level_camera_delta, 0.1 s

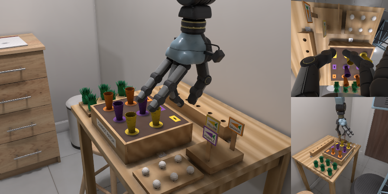R 108 307 663, -3 100 -2, -86 -4 -50, 16, tips 0 -21 176, 30 125 157, 0 18 178, -30 124 158. Camera 472, 0 42 91, 100 0 0

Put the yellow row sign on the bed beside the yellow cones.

R549504483499500501496t500502499i500499500m500497499r500501499
